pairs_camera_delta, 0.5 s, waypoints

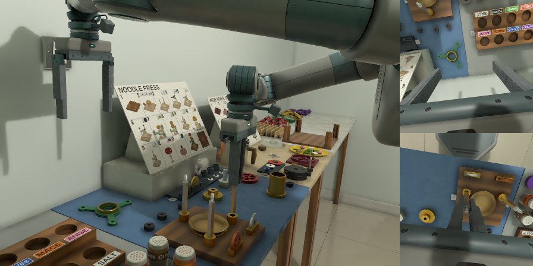R 93 122 864, -5 97 22, -50 17 -85, 13. L -276 -56 800, -6 97 22, -49 17 -85, 128. Base. Camera 449, 5 -97 -22

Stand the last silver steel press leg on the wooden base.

R: position x=-1 y=+22 z=+4 rotation rx=-0.1 ry=+0.0 rz=+0.0 grip=-13 | L: rotation rx=-0.1 ry=+0.0 rz=+0.0 | base forward=+0 left=+0 turn_left=+0.0
